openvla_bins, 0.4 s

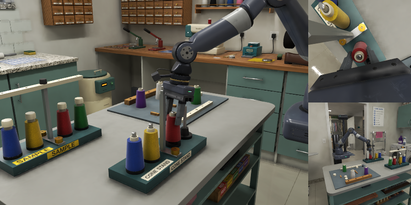R 62 56 961, -15 97 18, -60 -24 77, 44. Base. Camera 1274, -1 -95 -31

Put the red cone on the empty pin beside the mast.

128 135 130 128 128 128 79 128 128 128
